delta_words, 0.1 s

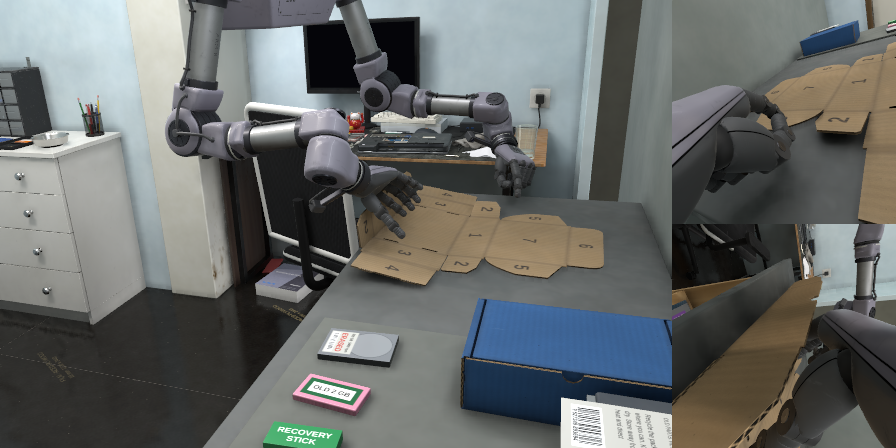R 112 400 1094, 67 74 -8, 20 -8 98, 96, tips 15 -12 123, 26 105 124, 5 107 125, -16 106 121, -40 102 103. L 380 441 1334, -21 88 -42, -33 34 88, 0, tips 33 -78 94, 26 -110 121, 5 -40 64, -11 -38 59, -27 -36 54. Base. Camera 1297, -2 34 94, 100 5 0

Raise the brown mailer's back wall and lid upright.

R down 22 tipaway 0t500500501i500500500m500500500r500500500l500500500 L left 1 down 15 near 4 tipaway 0t500500500i500500500m500500500r500500500l500500500 B500500500
